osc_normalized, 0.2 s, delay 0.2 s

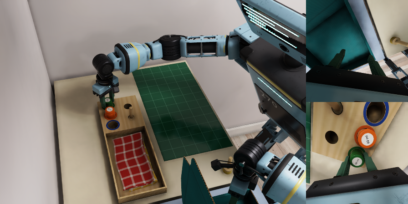R 636 -464 59, 0 0 -100, 92 38 0, 41. L 451 196 130, 1 -1 -100, -81 -59 0, 69. Base. Camera 946 557 1066, -34 -64 -69, -89 46 1

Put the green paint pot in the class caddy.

[0.002, 0.001, -0.002, 0.000, 0.000, 0.000, 0.01, 0.000, 0.000, 0.000, 0.000, 0.000, 0.000, -0.26, 0.000, 0.000, 0.000]
